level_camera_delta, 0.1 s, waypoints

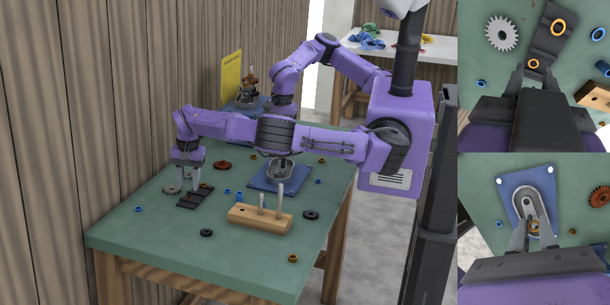R 173 661 1545, -3 100 -5, -92 -1 39, 23. L -105 751 1398, 0 100 0, 98 0 -20, 37. Base. Camera 807, 1 42 91, 100 -2 0

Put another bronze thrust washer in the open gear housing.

R521508509504500498498 L499500500500499500500 B500500500
